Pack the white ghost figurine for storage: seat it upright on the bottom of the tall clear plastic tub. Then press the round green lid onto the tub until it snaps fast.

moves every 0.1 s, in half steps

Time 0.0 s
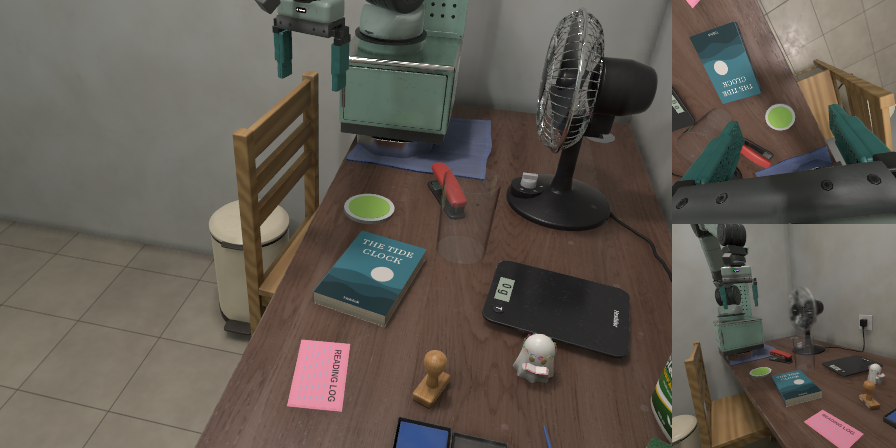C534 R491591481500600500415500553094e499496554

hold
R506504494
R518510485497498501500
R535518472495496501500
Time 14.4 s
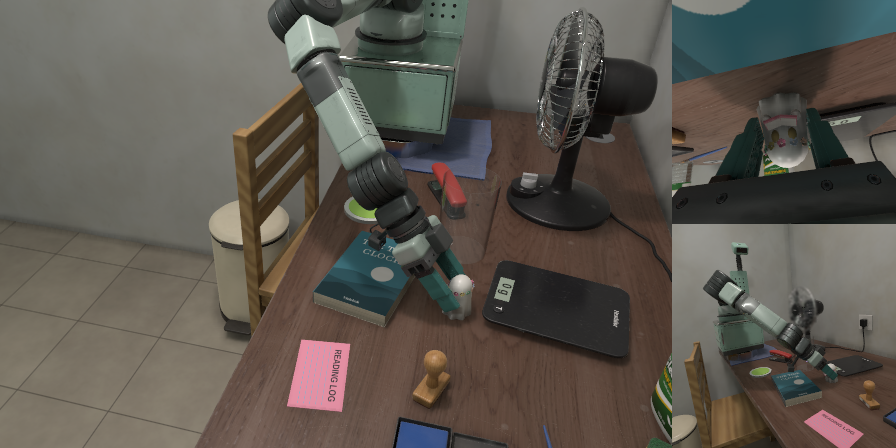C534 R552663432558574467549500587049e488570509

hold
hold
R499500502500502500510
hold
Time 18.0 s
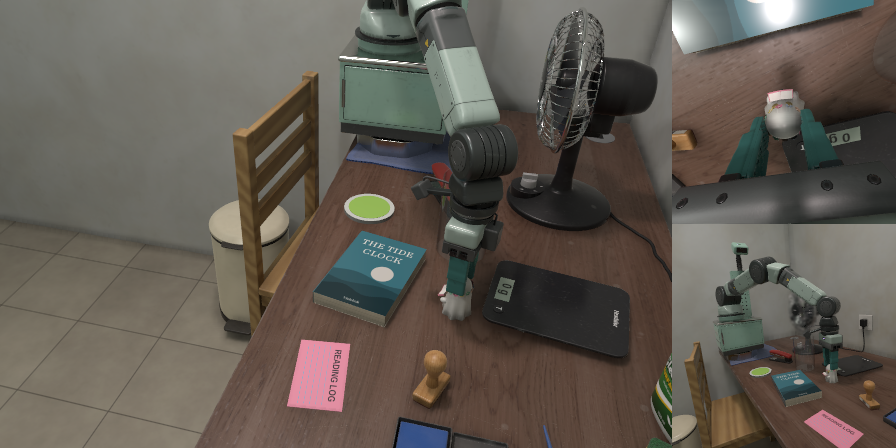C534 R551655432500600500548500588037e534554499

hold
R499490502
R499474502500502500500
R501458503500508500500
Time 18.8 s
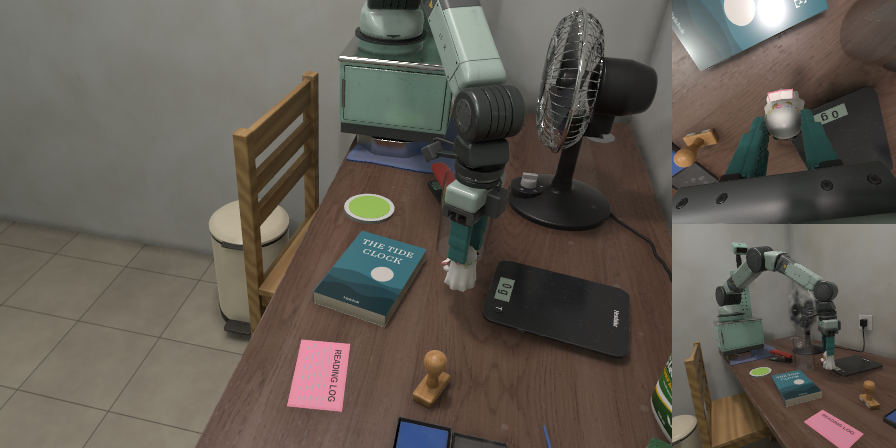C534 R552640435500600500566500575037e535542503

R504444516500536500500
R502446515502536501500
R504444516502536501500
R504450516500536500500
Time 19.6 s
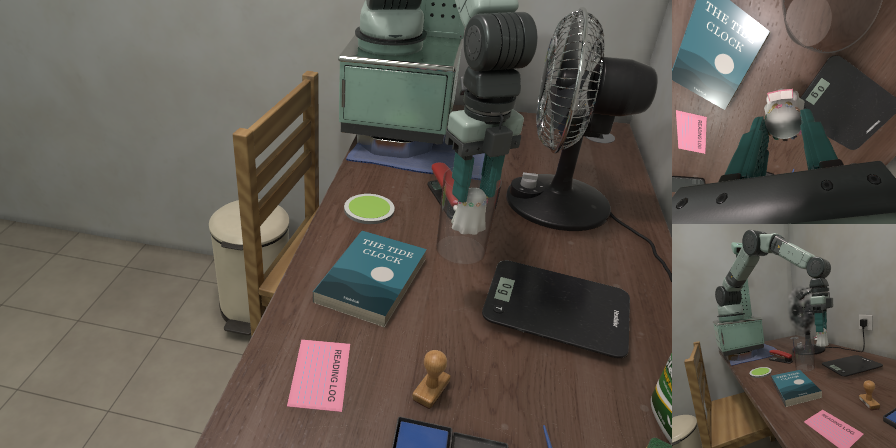C534 R554620442500600500595500533037e539523513

R507470527500534500500
R507474532500536500500
R507476535500536500500
R510480538500536500500
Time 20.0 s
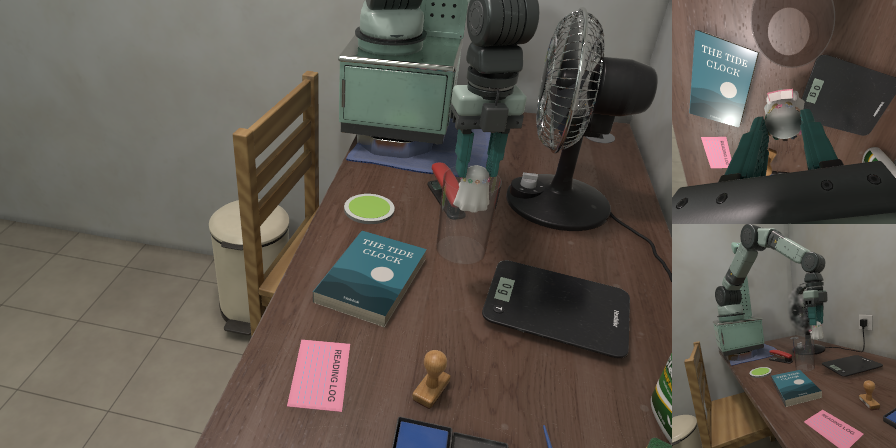C534 R556614450500600499600500503037e541515519

R509484540502536501500
R511488544502536501500
R511492548500536500500
R512496551500534500500
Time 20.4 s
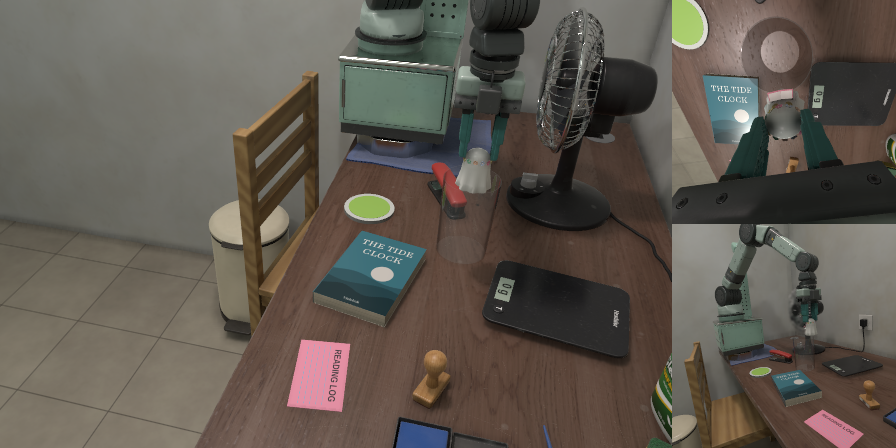C534 R558612459500600500598500478037e544508526

R512498551500534500500
R513502552500534500500
R510504550500532500500
R509504540501524498500
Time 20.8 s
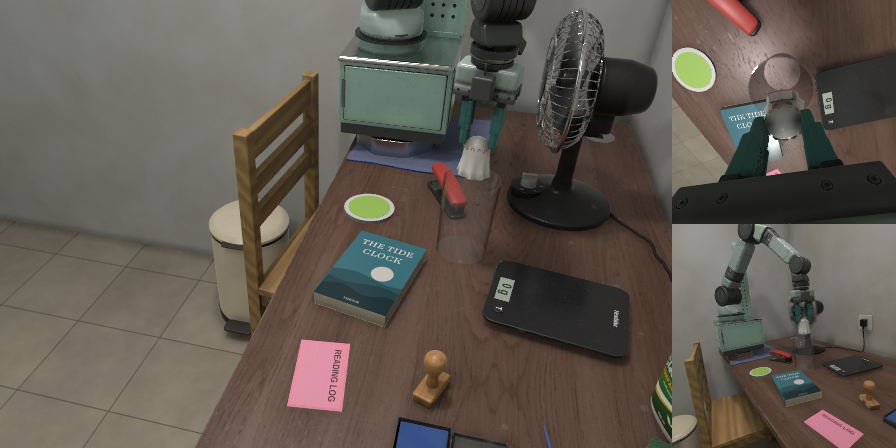C534 R560612471500600500588500452037e547503533

R505502526501514498500
R504502514502508501500
hold
R500500500
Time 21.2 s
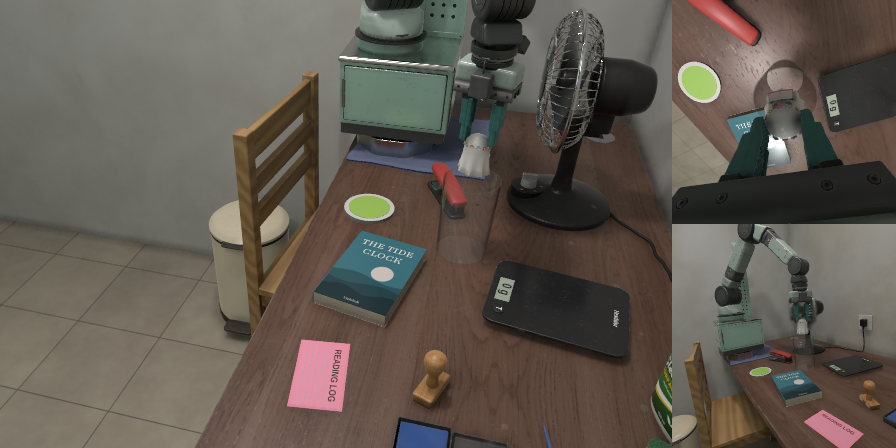C534 R561612474500600500585501448037e548502535

hold
R500502500
R501514498
R499530497498500499500
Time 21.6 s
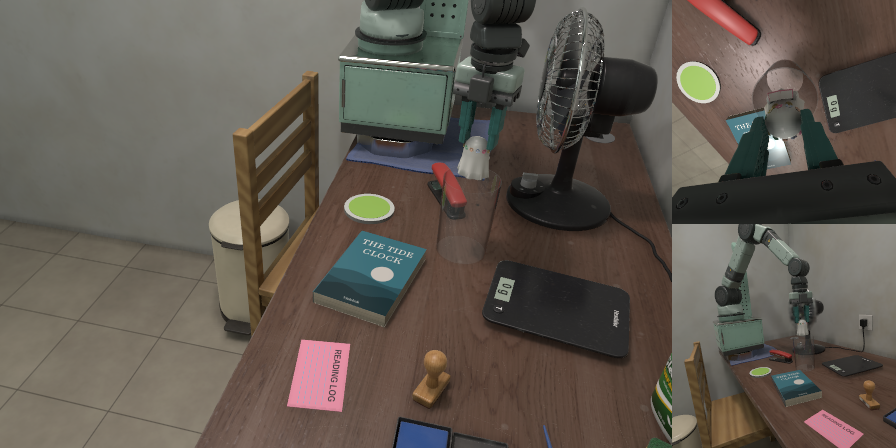C534 R561615473500600500585500448037e548502534

R498548496
R499566495
R497576494
R495576492
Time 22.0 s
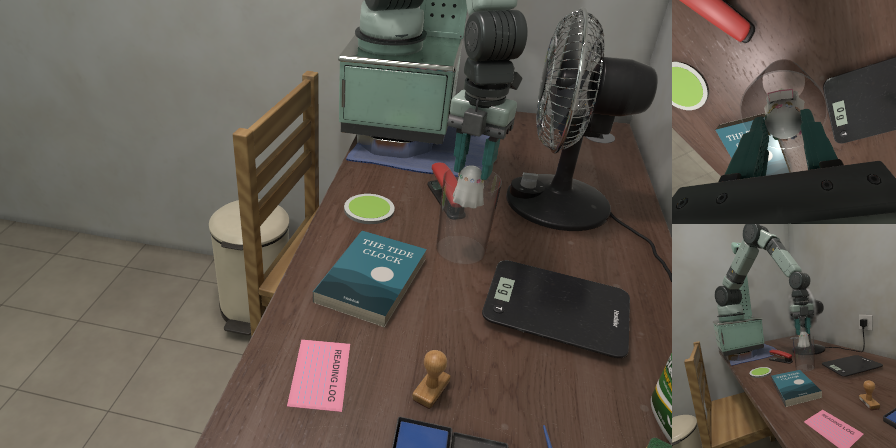C534 R560627472500600500585500448037e549509527

R497578494
R497578494
R496570495
R496556495
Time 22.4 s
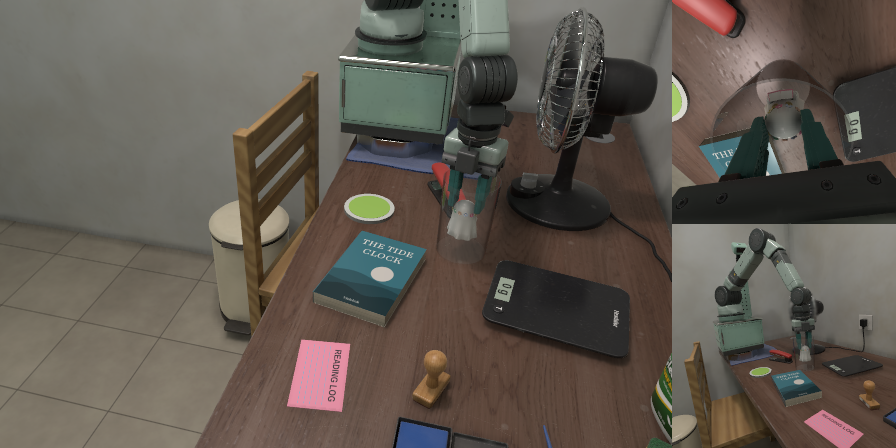C534 R559645471500600500585500448037e551519518

R498542496
R499530497
R500522500
R500518500
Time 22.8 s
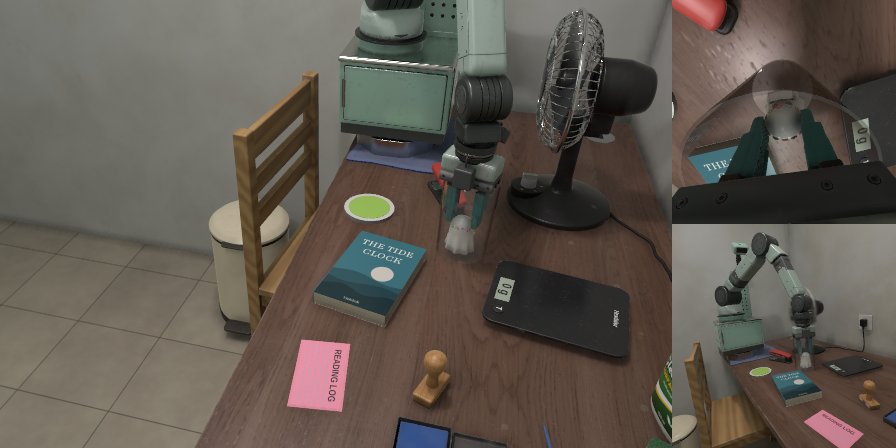C534 R559652471500600500585500448037e551524514

R499510497506500497500
R497502494511500493500
R493498489519500488500
R490496485525500485500
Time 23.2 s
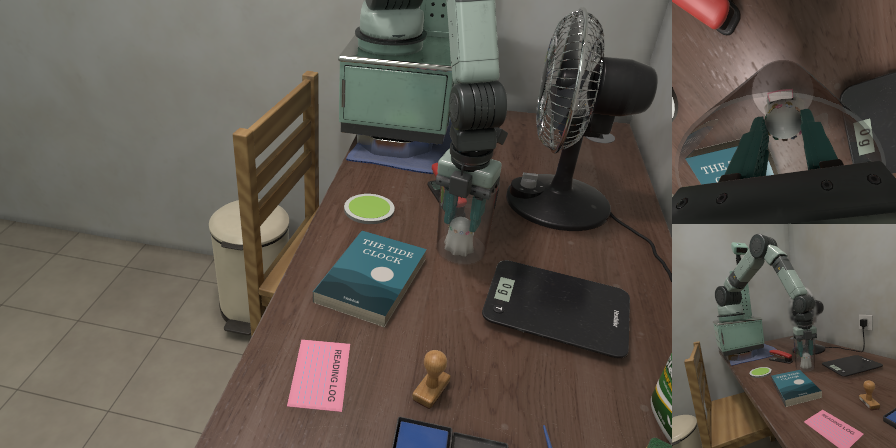C534 R558652469505600508585500448037e546527511

R490496482529500482500
R488498481530500481500
R488498481531500479500
R488500481531500479500
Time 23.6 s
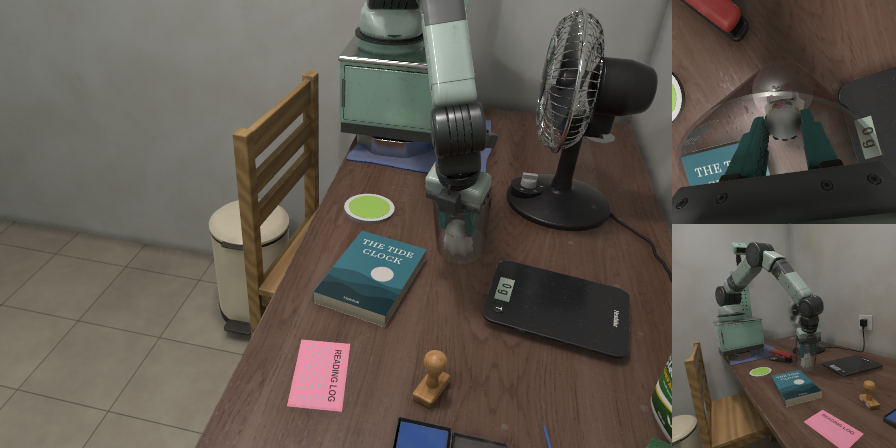C534 R556650464519593532585500448037e536538505

R490500482530500481500
R490502482527500481500
R492502486523500485500
R493502491515500490505
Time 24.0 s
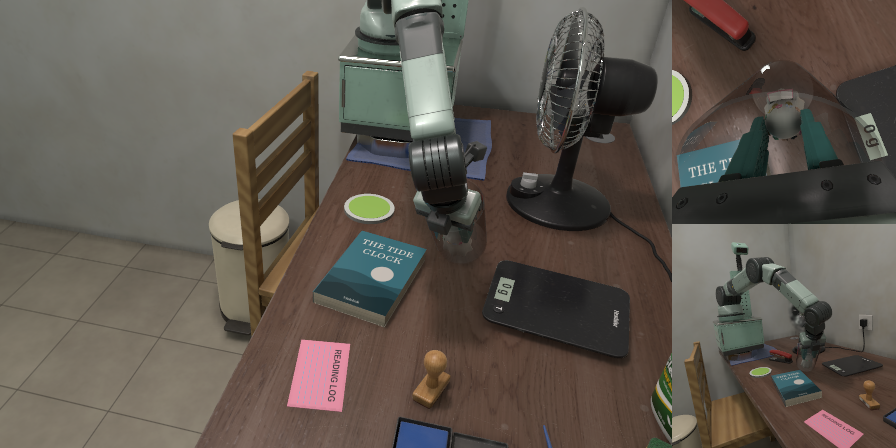C534 R554650461529582548585500448037e530554499

R498502496508500495500
hold
hold
hold
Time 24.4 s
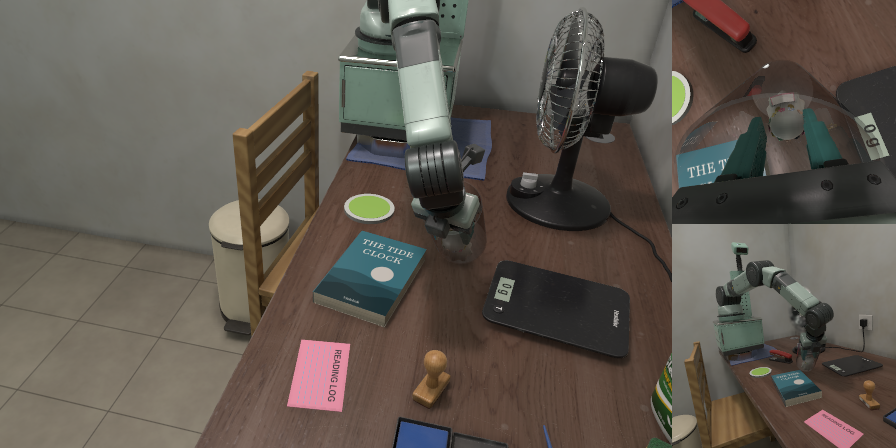C534 R553650461530581550585500448042e529557499

hold
R502500504495500501500
R505500508489500507500
R508500514481500512500
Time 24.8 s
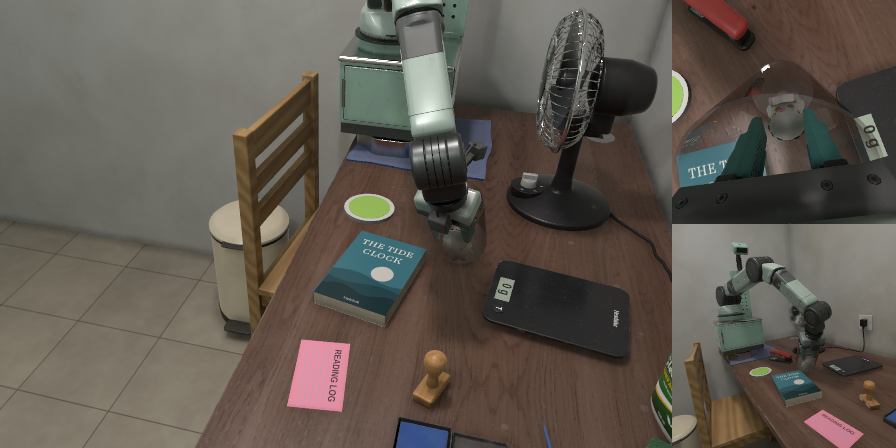C534 R554650462527585545585500448042e530553500

R510500518475500515500
R512502519471500518500
R512504519470500519500
R512506519471500518500
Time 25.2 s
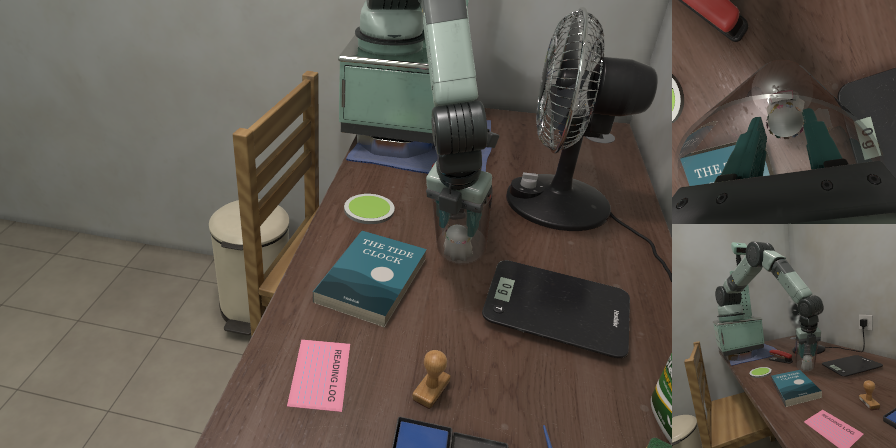C534 R556651465517594528585500448042e536537505

R511506521470498519500
R510508518471500518500
R509508517474500517500
R506508513478500513500
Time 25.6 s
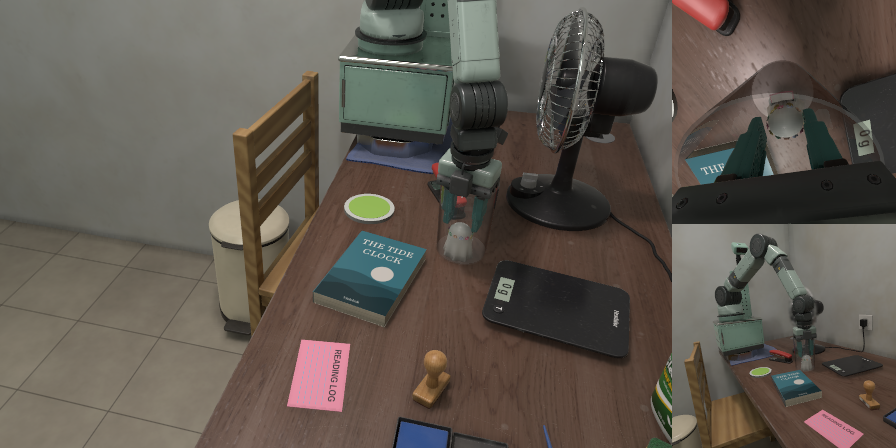C534 R559652469504600507585500448042e547527512

R505506508486500508500
R502498504492500505500
R502486501
R502472501
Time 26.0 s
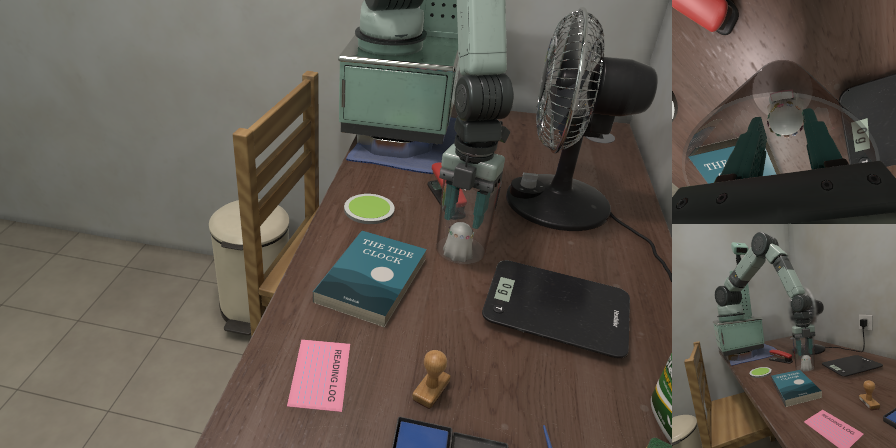C534 R559650471500600499586500448042e551524515

R502458504
R502438504
R502424501
R502422501
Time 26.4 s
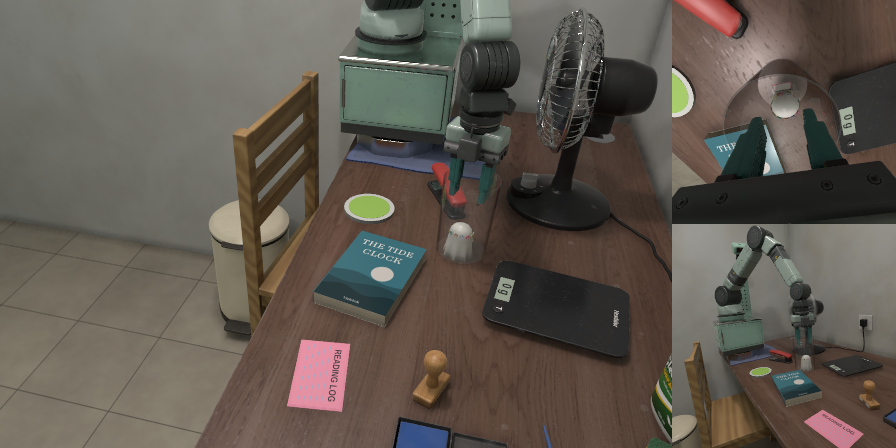C534 R560636471500600499586500448042e550515521

R499430502
R500444500
R500466500
R500484500
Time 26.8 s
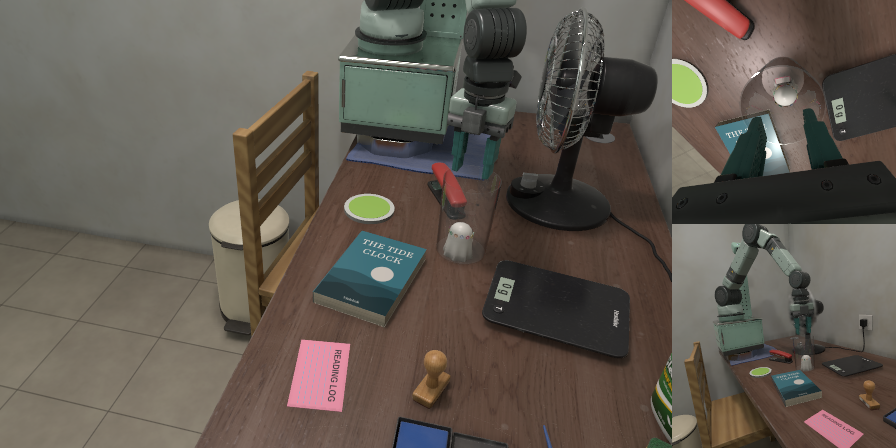C534 R560626471500600499585500448042e549508527

hold
hold
hold
R486496508500500500504
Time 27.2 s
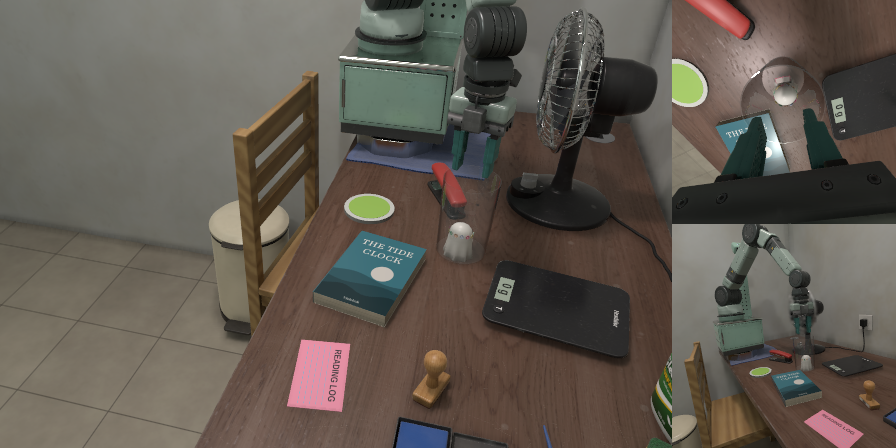C534 R560626472500600500586500448042e549508527

R471492518500500500515
R447486531
R429486542500500500526
R415492550
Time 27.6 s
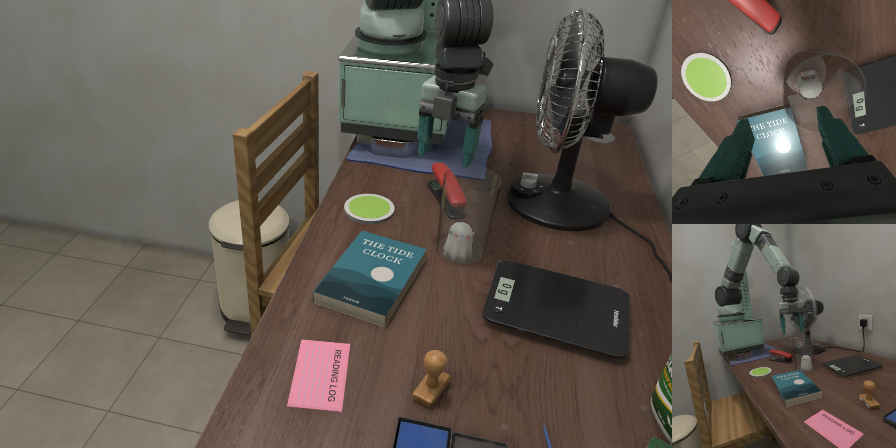C534 R547623479500600499586499448070e543503532

R414502551502500501512
R414520551
R420538548500500500507
R428558543
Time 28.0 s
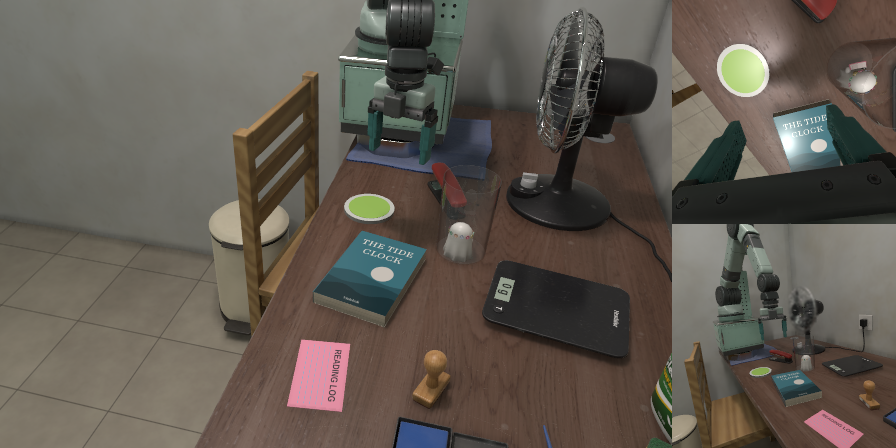C534 R528629490500600499586500448089e533501534

R439574536
R449586530
R460594525502500501505
R467592520
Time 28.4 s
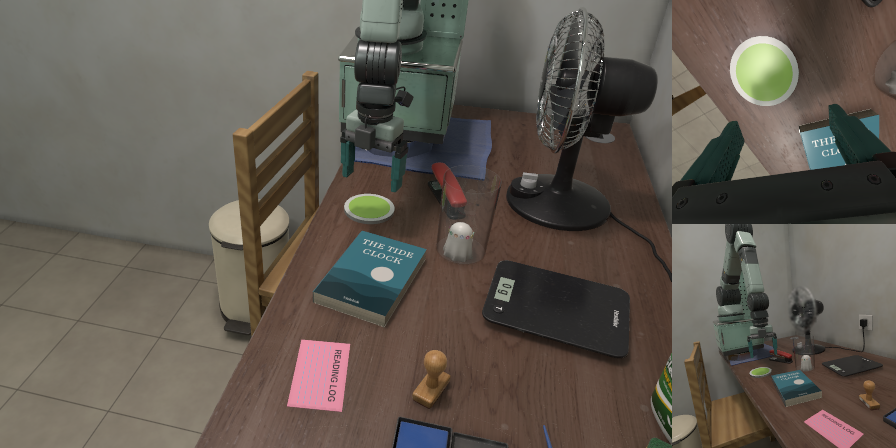C534 R518648496500600500586500448094e524510524

R472584516
R479564511
R487542506
R494520503
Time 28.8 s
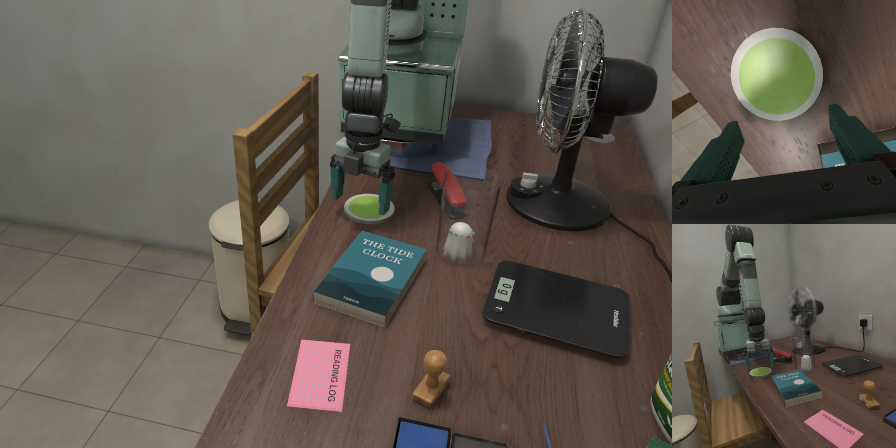C534 R514661498500600500586500448094e518522515

R497506501
hold
hold
R500512500
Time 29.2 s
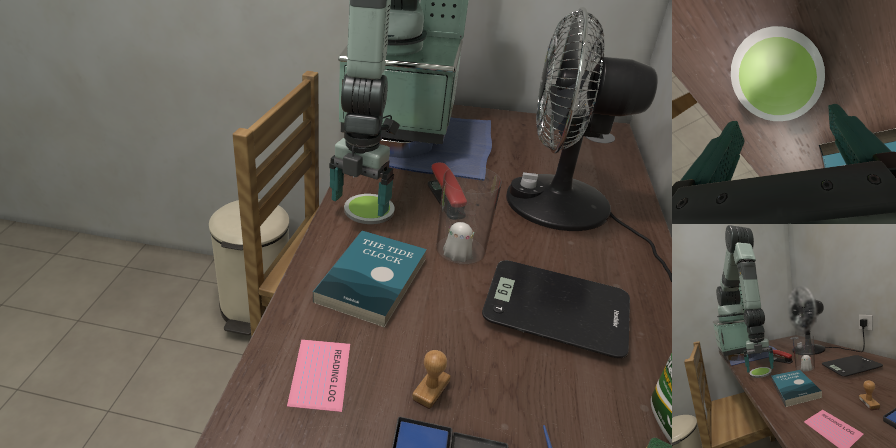C534 R514661498500600500586500448094e518522515

R500526500
R500532500
R502532501
R504524505
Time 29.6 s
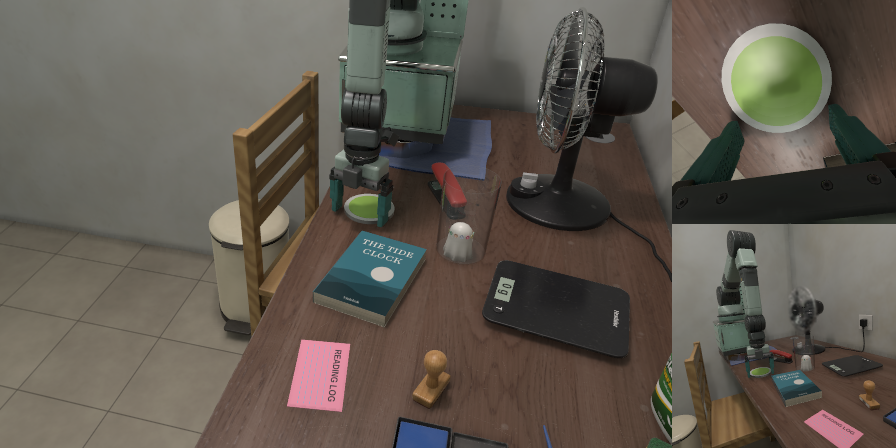C534 R514668499500600500586500448094e517528511

R505514508
R503506506
hold
hold
